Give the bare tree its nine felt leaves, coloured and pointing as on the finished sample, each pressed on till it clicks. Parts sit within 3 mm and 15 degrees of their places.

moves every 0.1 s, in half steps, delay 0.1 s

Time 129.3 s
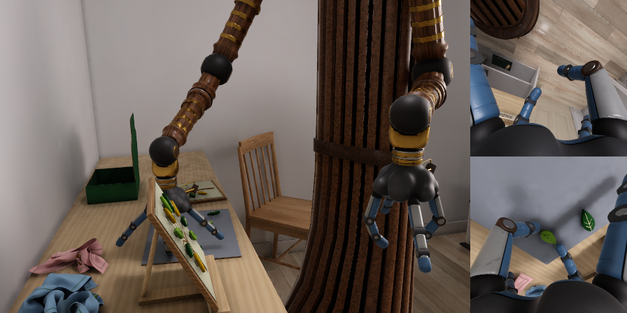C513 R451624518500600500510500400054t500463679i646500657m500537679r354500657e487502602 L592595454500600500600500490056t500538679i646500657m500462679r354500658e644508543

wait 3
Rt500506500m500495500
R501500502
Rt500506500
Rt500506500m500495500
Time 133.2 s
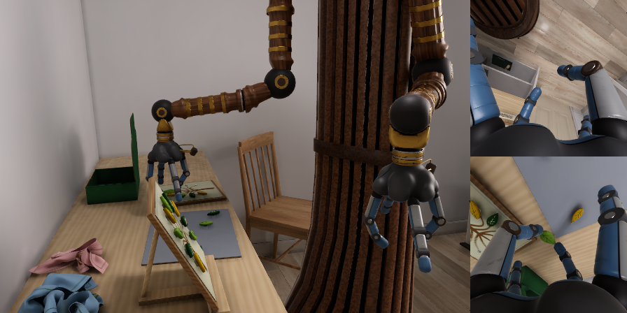C513 R438606598500600499408499462041t500471679i622500675m500531679r384500677e540515601 L592595454500600500600500490056t500538679i646500657m500462679r354500658e644508543

R476506616502530499500
R476506613
R479506601500502500500
R483506587
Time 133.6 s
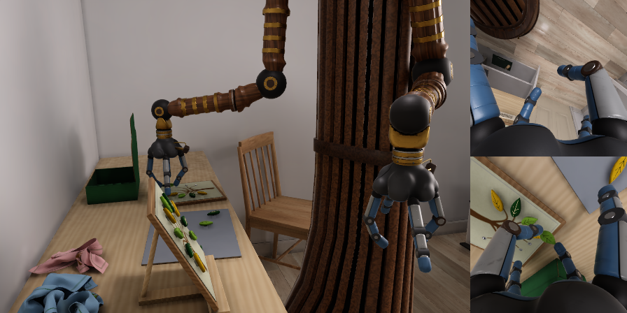C513 R432608624501600500401500484041t500471679i622500675m500531679r384500677e533515611 L592595454500600500600500490056t500538679i646500657m500462679r354500658e644508543

R487504570501500502500
R490502556
R494500539
R495498525
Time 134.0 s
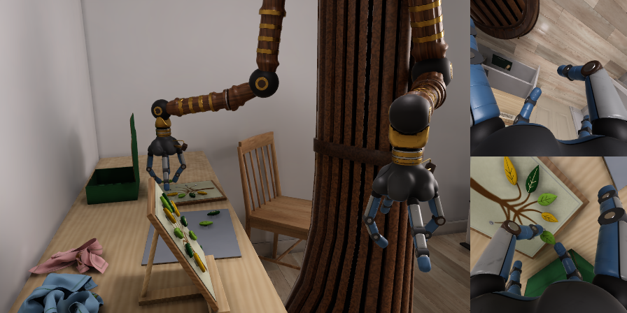C513 R429610640500600500401500485041t500471679i622500675m500531679r384500677e528515619 L592595454500600500600500490056t500538679i646500657m500462679r354500658e644508543

hold
R503498503
R503498500
hold
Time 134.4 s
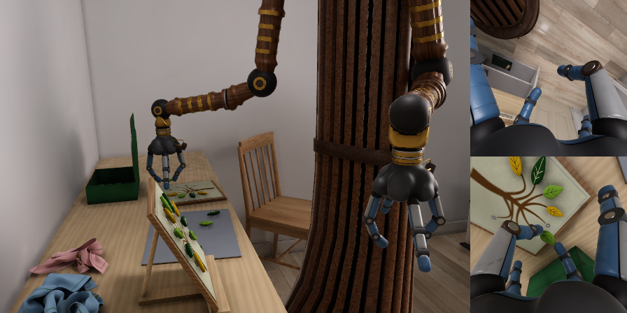C513 R428610644500600500401500485041t500471679i622500675m500531679r384500677e526515620 L592595454500600500600500490056t500538679i646500657m500462679r354500658e644508543

hold
hold
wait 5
R504512499
R506526498
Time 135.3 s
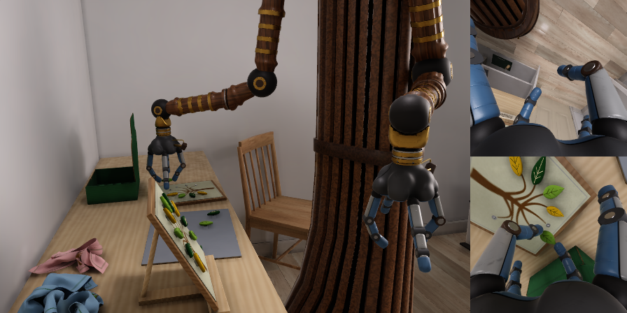C513 R428610644500600500401500485041t500471679i622500675m500531679r384500677e526515620 L592595454500600500600500490056t500538679i646500657m500462679r354500658e644508543

R506534498
R504536499498502501500
R503530500
R503520500
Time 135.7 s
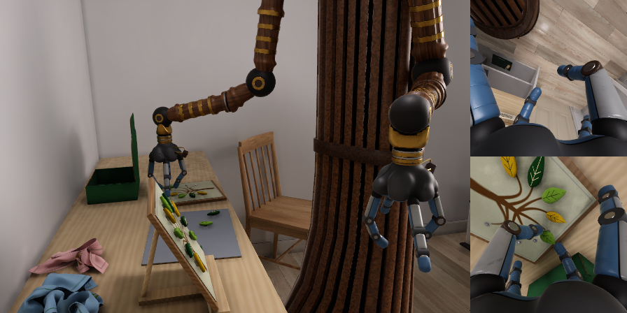C513 R429618643500600499401500486041t500471679i622500675m500531679r384500677e525515622 L592595454500600500600500490056t500538679i646500657m500462679r354500658e644508543

R502514499
R502510499
R503506500501500502500
R503506500i499500500m500487494
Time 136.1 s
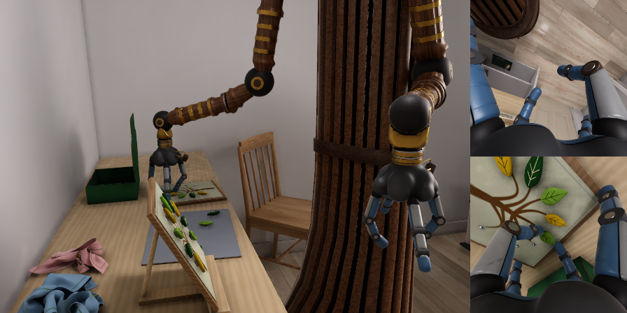C513 R429621643500600499401500485039t500472678i622500675m500531678r384500677e524514623 L592595454500600500600500490056t500538679i646500657m500462679r354500658e644508543

Rt500506498
Ri499500500m499488495
Ri497500501
hold
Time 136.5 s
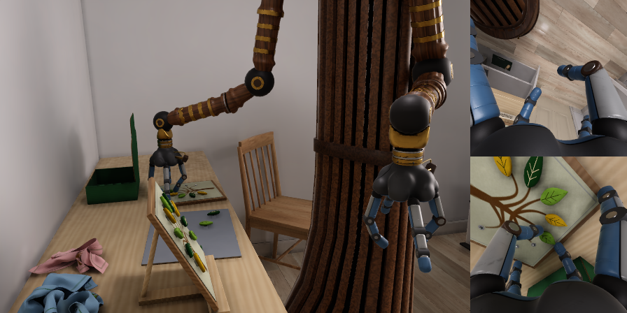C513 R429622643500600500401500485039t500472678i620500675m500530678r384500677e524514623 L592595454500600500600500490056t500538679i646500657m500462679r354500658e644508543

Rt500505498m500491496
Rt500502499i501500500m500497499
R504502502t500499500i502500499m500501500
R504500502t500498500i502500499m500501500
R501498502t500497500m500501499
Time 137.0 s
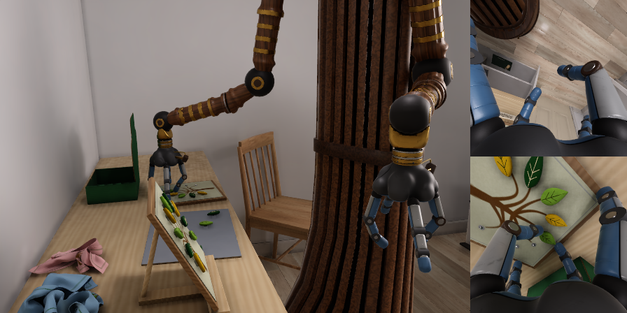C513 R429622643500600500401500485042t500472678i619500676m500533679r384500677e524514623 L592595454500600500600500490056t500538679i646500657m500462679r354500658e644509543

R501496502t500497500m500501499
Rt500494500i505500497m500505500r494500497
R503492500i515500491r482500491
R503484500i516500490m500503501r480500489
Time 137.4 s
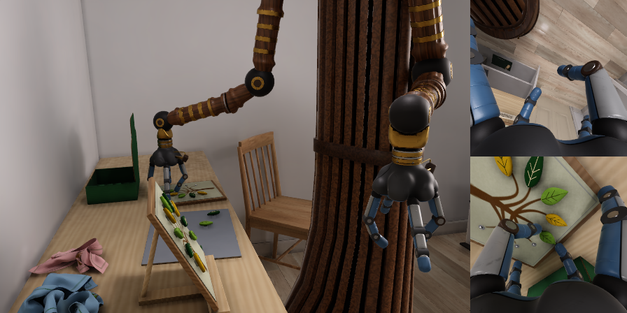C513 R429621643500600500401500485050t500466678i622500674m500535678r382500676e524514622 L592595454500600500600500490056t500538679i646500657m500462679r354500658e644508543

R503480500t500498500i516500489r481500488
R503482500i513500491r487500490
Ri509500493r490500492
Ri506500495
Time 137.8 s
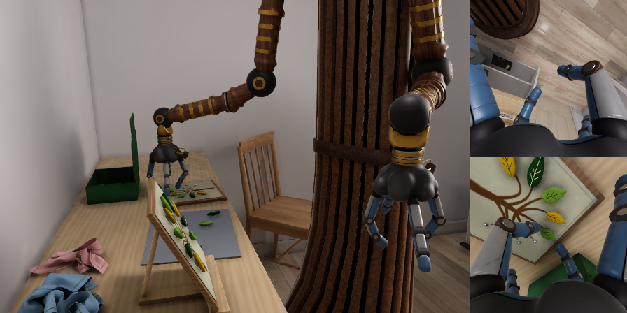C513 R429618643499600500401499486054t500463678i642500661m500537679r359500662e526515621 L592595454500600500600500490056t500538679i646500657m500462679r354500658e644508543

Rr497500497
Rr499500499
Rt500502501m500497500r499500499
Rt500504501m500495500
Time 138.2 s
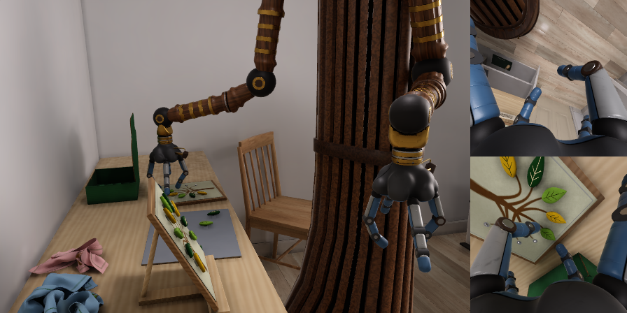C513 R429618643500600500401500485054t500463678i646500658m500537679r355500658e526515621 L592595454500600500600500490056t500538679i646500657m500462679r354500658e644508543

Rt500504500m500495500
Rt500506500m500495500
Rt500506500m500495500
Rt500505500m500495500
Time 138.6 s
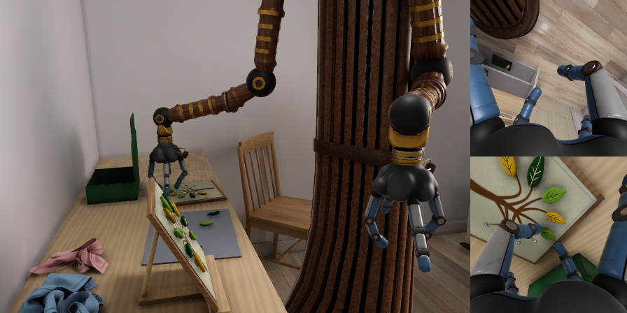C513 R429618643500600500401500485043t500469679i646500658m500531679r354500658e526515621 L592595454500600500600500490056t500538679i646500657m500462679r354500658e644508543

Rt500506500m500494500
Rt500506500m500494500
Rt500505500m500494500
Rt500506500m500494500
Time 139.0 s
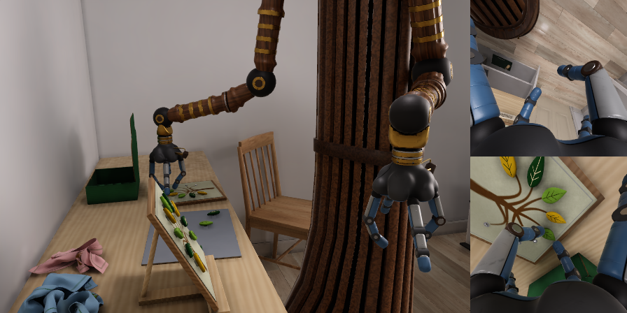C513 R429618643500600500401500485029t500476679i646500658m500525679r354500658e526515621 L592595454500600500600500490056t500538679i646500657m500462679r354500658e644508543

Rt500506500m500494500
Rt500506500m500494500
Rt500506499m500494499
Rt500506499m500494499
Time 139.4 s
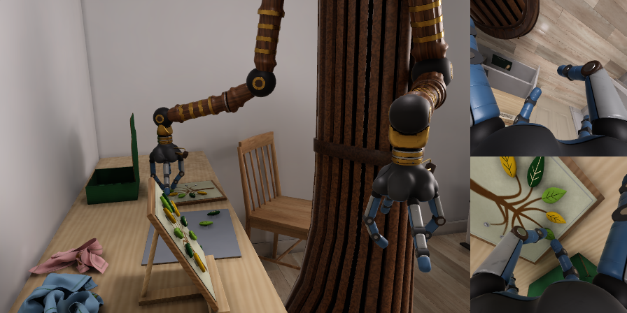C513 R429618643500600500401500485016t500483679i646500658m500518680r354500658e526515621 L592595454500600500600500490056t500538679i646500657m500462679r354500658e644508543

Rt500505500m500494500
Rt500504500m500495500
Rt500504500m500495500
Rt500505500m500494500
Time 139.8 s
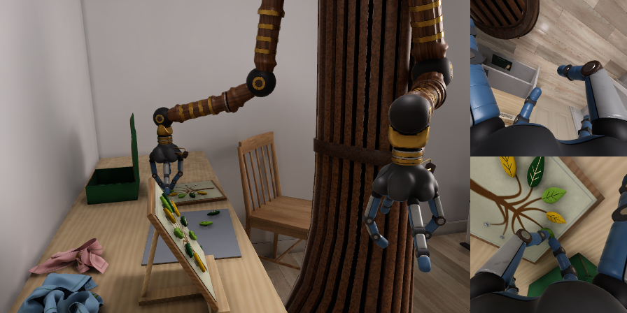C513 R429618643500600500401500485003t500490679i646500658m500512679r354500658e526515621 L592595454500600500600500490056t500538679i646500657m500462679r354500658e644508543

Rt500502500m500498499
R501502502t500505497i498500502m500492495r502500502
R501506504t500511494i493500506m500483490r506500505
R503506503t500512494i492500506m500482490r507500506
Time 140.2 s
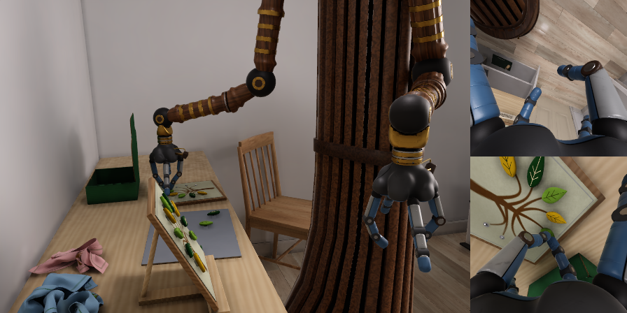C513 R429618643500600500401500485000t500493678i645500658m500509678r355500658e525515621 L592595454500600500600500490056t500538679i646500657m500462679r354500658e644508543

R501506502t500505498i492500506m500492497r508500506
R503512500t500509495i492500506m500486492r508500506
R503516500t500515490i492500505m500478485r508500506
R503518500t500516489i492500505m500476483r508500505
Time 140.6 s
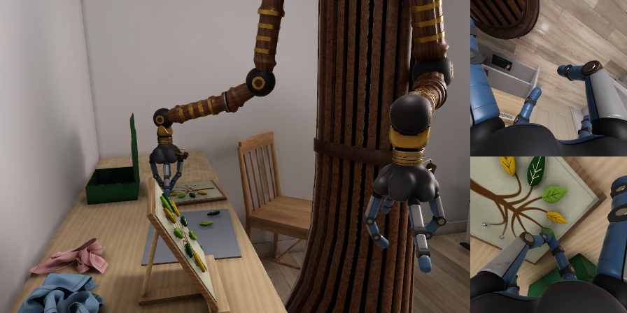C513 R429619643499600500401499485000t500494679i635500666m500508679r364500666e525514622 L592595454500600500600500490056t500538679i646500657m500462679r354500658e644508543

R503518500i492500505m500476484r508500505
Rt500516490i492500505r508500505
Ri492500505r508500505
Ri491500504r508500504
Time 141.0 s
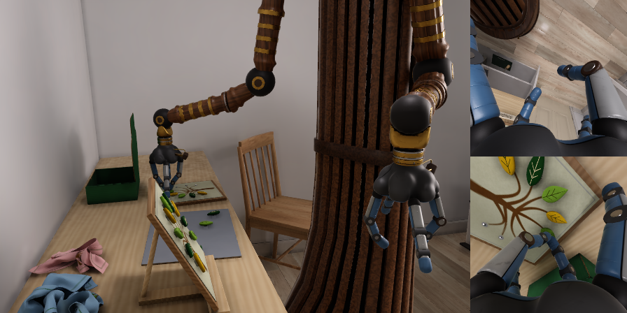C513 R428619643499600500401499485000t500494678i625500672m500507678r374500672e524514622 L592595454500600500600500490056t500538679i646500657m500462679r354500658e644508543

Ri493500504
Rt500515491i496500502m500478485
R504514499t500497498i506500497m500496494r493500497
R504508499t500467503i517500490m500532502r483500490
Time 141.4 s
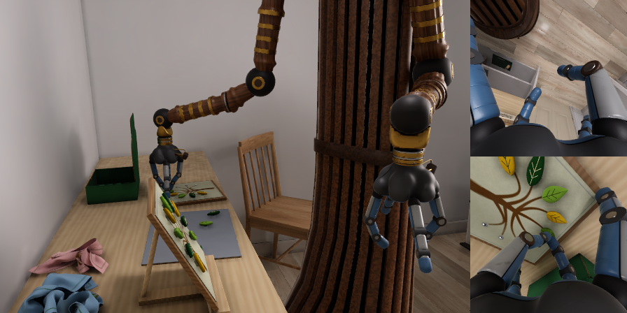C513 R429619643499600500401499485000t500494678i618500676m500507678r381500675e524514622 L592595454500600500600500490056t500538679i646500657m500462679r354500658e644508543

R503502500t500445502i521500487m500558504r479500486
R503490500t500445503i520500487m500556503r482500486
R503474500499500498500t500472498i514500490m500541498r487500490
R505458496t500487498i508500493m500516497
